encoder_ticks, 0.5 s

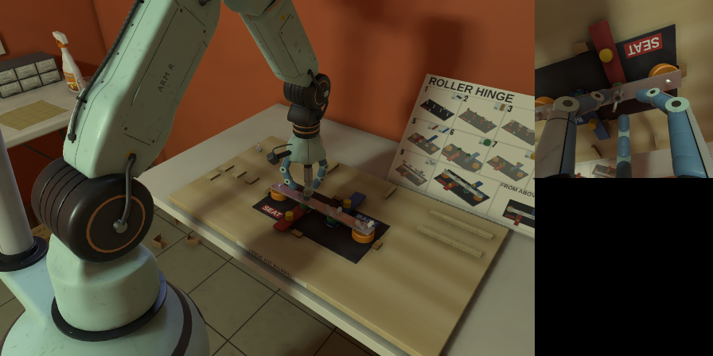R joints 2 29 110 0 33 -44, 449 -18 84, 0 -1 -100, 74 67 -1, 42, tips 0 -30 147, 25 14 147, -25 14 147. Torso joints 279. Base. Camera -188 -453 650, 62 54 -57, 64 -77 -4
2071,2376,3303,2046,2428,1548,42,0,-30,147,25,14,147,-25,14,147,279,0,0,2048

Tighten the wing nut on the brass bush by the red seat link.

2046,2370,3312,2041,2424,1583,42,0,-30,147,26,15,147,-25,14,147,279,0,0,2048
